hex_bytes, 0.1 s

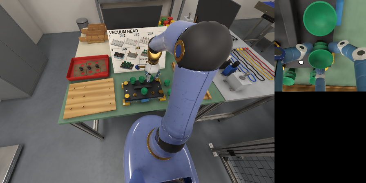R 88 552 460, 0 100 1, 38 -1 92, 32, tips 0 -22 145, 20 12 146, -22 13 146. Base. Head -9 57. Camera 635, 0 84 54, 100 0 0

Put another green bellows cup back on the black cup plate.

8007FF81E800800800E16800800800800800800800800800800800800800800
